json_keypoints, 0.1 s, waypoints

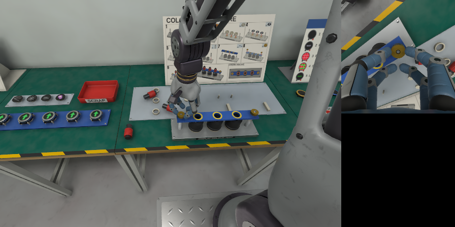R 664 113 110, 0 0 -100, 55 84 0, 23, tips 18 -19 147, 18 20 146, -18 10 144, -18 -10 144. Base. Head -4 51. Camera 298 185 546, 63 -4 -78, -7 -100 0
{"arm": {"points": [663.8, 113.0, 230.4, 652.3, 94.8, 110.5, 675.7, 130.5, 110.4], "thumb": [18.1, -18.8, 146.9], "index": [18.4, 19.9, 146.3], "middle": [-18.4, 9.9, 144.3], "ring": [-18.4, -10.0, 144.0]}, "base": [0.0, 0.0, 0.000], "head": [-0.066, 0.887]}

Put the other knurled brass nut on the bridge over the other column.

{"arm": {"points": [654.2, 105.8, 230.3, 640.9, 102.9, 110.3, 667.9, 110.0, 110.3], "thumb": [18.2, -12.3, 144.9], "index": [18.4, 11.0, 143.6], "middle": [-18.4, 9.0, 144.0], "ring": [-18.4, -9.5, 144.9]}, "base": [0.0, 0.3, 0.001], "head": [-0.063, 0.886]}
